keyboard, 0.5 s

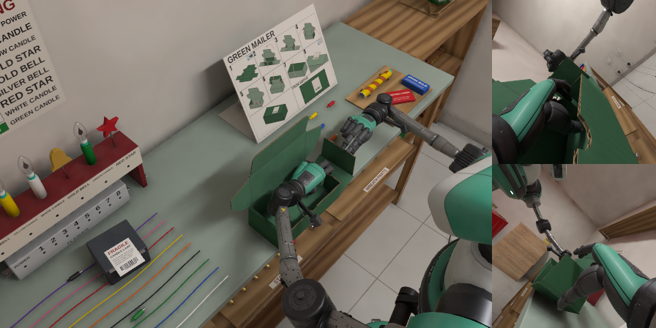R 294 1036 918, -59 52 -61, -25 -84 -48, 96, tips 15 -12 123, 24 106 124, 6 106 125, -10 41 66, -22 39 59. L 211 1105 863, 28 82 50, -60 55 -58, 56, tips 14 -14 126, 23 -89 122, 5 -82 126, -10 -40 66, -21 -39 60. Base. Camera 1142, 0 76 64, 100 0 0

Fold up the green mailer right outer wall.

L> z39 thumb 2 12 -6 index 0 4 1 middle 1 0 -1
